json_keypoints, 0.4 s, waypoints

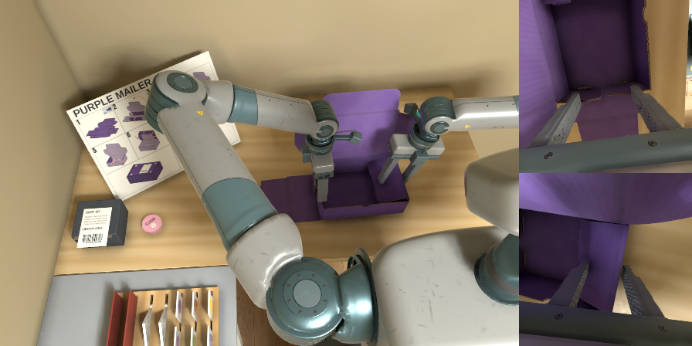R 518 -94 70, 0 17 -98, 0 -98 -17, 57. L 512 117 85, -3 -7 -100, -100 -1 3, 86. Base. Camera -111 297 1081, 56 -2 -83, -8 -100 -3
{"right": {"points": [518.1, -115.1, 187.7, 517.6, -56.5, 76.2, 518.0, -132.1, 62.9]}, "left": {"points": [514.8, 125.1, 204.9, 458.4, 116.4, 86.7, 564.7, 117.1, 83.8]}, "base": [0.0, 0.0, 0.000]}

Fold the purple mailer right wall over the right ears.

{"right": {"points": [519.0, -99.4, 151.7, 519.0, -68.4, 31.5, 519.3, -131.5, 31.8]}, "left": {"points": [513.9, 126.0, 197.8, 457.6, 117.4, 79.5, 564.5, 118.2, 76.8]}}
